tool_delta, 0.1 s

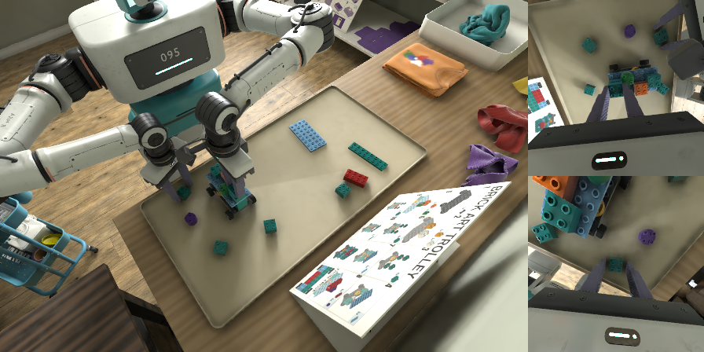R -272 728 428, 0 100 0, -51 0 -86, 48. L -101 634 378, 0 100 0, -62 0 78, 30. Base. Camera 761, -4 84 54, 100 5 0

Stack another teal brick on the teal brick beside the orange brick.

R500500508500500500460 L500500503500500500470 B500500500
